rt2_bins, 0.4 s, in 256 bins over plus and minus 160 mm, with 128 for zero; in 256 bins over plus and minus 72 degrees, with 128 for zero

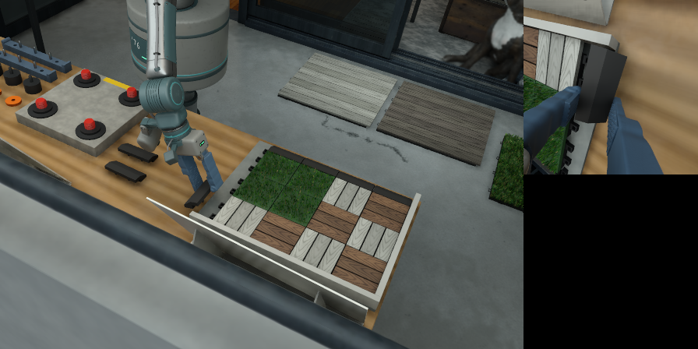R 429 624 46, -14 35 -93, 28 -88 -38, 43. Base. Camera 993 1304 919, -55 -47 -68, -71 70 8

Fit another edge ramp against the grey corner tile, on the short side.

0 126 139 125 128 128 128 162 128 128 128
